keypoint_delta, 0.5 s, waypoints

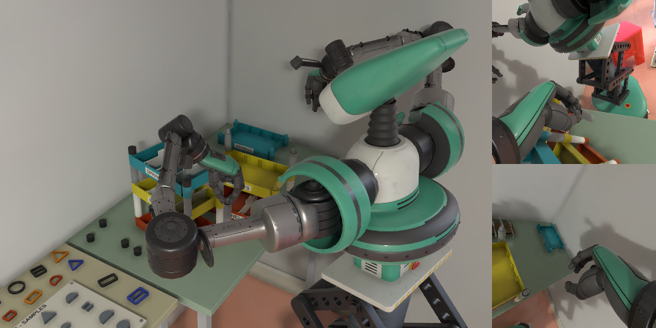R 213 630 1326, -2 100 8, -12 -8 99, 24, tips 15 27 124, 24 67 125, 6 66 125, -10 40 66, -21 39 59. L -21 758 1036, 8 100 0, -99 8 -12, 4, tips 15 -36 125, 24 -55 125, 6 -56 125, -10 -40 60, -21 -39 54. Base. Camera 978, 2 53 84, 100 -3 0

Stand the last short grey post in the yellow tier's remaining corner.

R500500500499500504501501495t500500500i500500500m500500500r500500500l500500499 L584455591506500502497501501t501489496i499505498m500504498r500499497l500499498 B500500500
